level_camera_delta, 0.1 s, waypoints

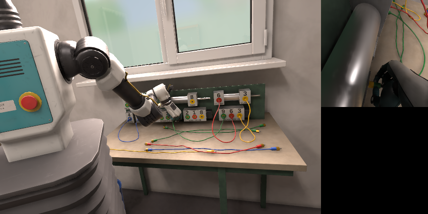R 22 437 1107, -21 87 45, 80 42 -44, 0, tips 12 36 105, 19 57 108, 7 45 63, -10 44 55, -22 42 50. Base. Camera 478, -4 29 96, 99 14 0

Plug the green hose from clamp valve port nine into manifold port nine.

R502496509500503500500t509525481i506474480m500500500r500499501l501500500 B500500500
